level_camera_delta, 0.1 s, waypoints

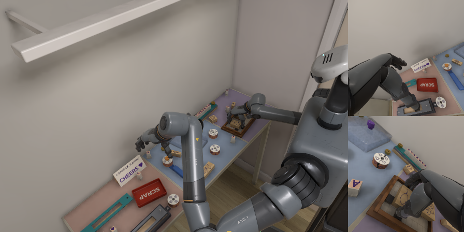R 287 1032 1092, 1 100 1, -79 0 61, 59, tips 17 8 124, 27 83 125, 6 83 125, -13 42 57. L -122 715 635, 0 100 0, 84 0 -54, 96, tips 17 13 122, 29 -106 123, 6 -107 125, -18 -107 121. Base. Camera 1077, -5 66 75, 100 8 0

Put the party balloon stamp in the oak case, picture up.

R500490500500500501506t500497500i500504500m500504500r500499501 L499500500 B500500500
